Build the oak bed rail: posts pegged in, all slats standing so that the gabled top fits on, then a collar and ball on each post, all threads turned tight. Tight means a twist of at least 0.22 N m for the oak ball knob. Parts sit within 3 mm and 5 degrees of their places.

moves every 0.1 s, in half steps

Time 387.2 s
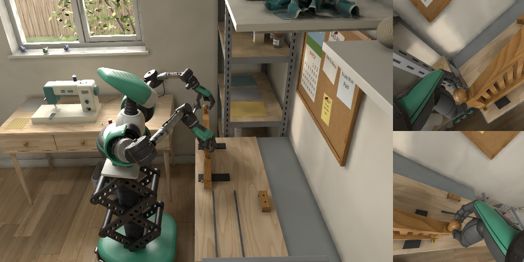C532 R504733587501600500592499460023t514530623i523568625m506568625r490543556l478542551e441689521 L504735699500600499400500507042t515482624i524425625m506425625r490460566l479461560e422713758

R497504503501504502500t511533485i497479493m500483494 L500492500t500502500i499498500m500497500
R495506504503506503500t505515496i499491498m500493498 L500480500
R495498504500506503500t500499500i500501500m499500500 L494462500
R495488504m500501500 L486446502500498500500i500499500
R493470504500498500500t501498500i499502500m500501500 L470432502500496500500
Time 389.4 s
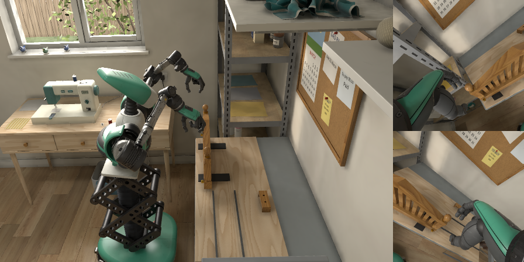C532 R488706587501600501600499500046t514517624i524577625m506577625r490540566l478539560e430691515 L489708699500600499400500500046t515484624i523423625m506422625r490460566l479461560e422706757

hold
hold
hold
hold
hold
hold
hold
hold
L500500500
done
